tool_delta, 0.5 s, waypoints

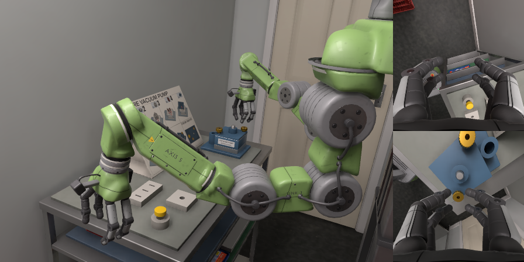R 237 477 1424, 0 100 1, -45 -1 89, 26, tips 18 -21 147, 18 21 147, -18 21 147, -18 -21 147. L -184 467 601, -20 98 -1, -72 -14 68, 59, tips 18 38 147, 18 -38 147, -18 -38 147, -18 38 147. Base. Camera 644, 2 36 93, 100 -5 0

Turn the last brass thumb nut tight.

R532506487500500384499t500500500i500500500m500500500r500500500 L500500500500500500501t500500500i500500500m500500500r500500500 B500500500
